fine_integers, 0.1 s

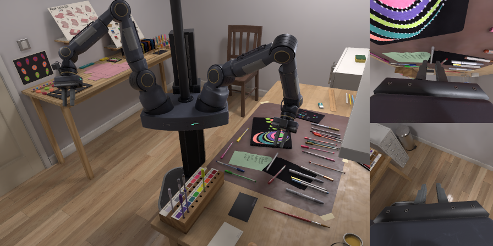R 313 -479 347, 61 2 -80, 3 -100 0, 24. L 267 456 58, 60 -37 -71, 53 85 0, 20. Base. Camera 1304 171 820, -85 -12 -51, -8 99 -10
31271,-47942,34745,-29652,-476,-9996,2397,26714,45557,5775,6548,22805,-2681,1997,0,0,0

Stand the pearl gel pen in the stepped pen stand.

31275,-47942,34746,-29653,-474,-9991,2397,26345,45803,5523,6395,22846,-2632,1997,-11,-1,-3
